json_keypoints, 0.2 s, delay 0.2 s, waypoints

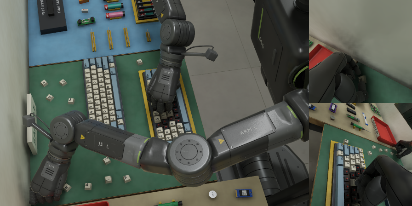R 348 16 44, 0 0 -100, 50 87 0, 0, tips 21 44 80, 18 46 124, 6 44 74, -10 41 66, -23 39 60. L 706 191 4, 14 -9 -99, -54 -84 0, 8, tips 17 -30 107, 18 -64 108, 6 -43 74, -10 -40 66, -22 -39 60. Base. Camera 499 738 1115, -9 -57 -82, -99 17 -1
{"right": {"points": [347.5, 15.7, 163.9, 342.6, 7.4, 43.9, 352.5, 24.7, 43.9], "thumb": [20.9, 43.9, 80.4], "index": [17.5, 45.8, 123.8], "middle": [6.3, 43.6, 74.1], "ring": [-10.3, 40.6, 66.4], "little": [-22.6, 39.1, 60.2]}, "left": {"points": [688.4, 201.7, 121.9, 697.9, 178.6, 3.7, 713.3, 202.4, 3.7], "thumb": [17.4, -30.3, 106.6], "index": [17.6, -64.0, 107.8], "middle": [6.4, -43.3, 74.3], "ring": [-10.0, -40.1, 66.1], "little": [-21.5, -38.8, 59.6]}, "base": [0.0, 0.0, 0.000]}

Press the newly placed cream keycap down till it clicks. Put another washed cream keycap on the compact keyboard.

{"right": {"points": [345.8, 15.5, 144.1, 341.1, 6.8, 24.1, 351.1, 24.1, 24.1], "thumb": [21.1, 44.4, 80.7], "index": [17.0, 49.0, 124.8], "middle": [6.2, 43.5, 74.4], "ring": [-10.3, 40.3, 66.5], "little": [-22.4, 38.6, 60.4]}, "left": {"points": [688.0, 201.5, 117.0, 699.9, 181.9, -1.3, 710.8, 199.1, -1.3], "thumb": [17.4, -35.3, 106.6], "index": [18.8, -56.9, 107.9], "middle": [6.4, -43.4, 74.5], "ring": [-10.0, -40.1, 66.2], "little": [-21.3, -38.8, 59.7]}, "base": [0.8, 0.0, 0.000]}
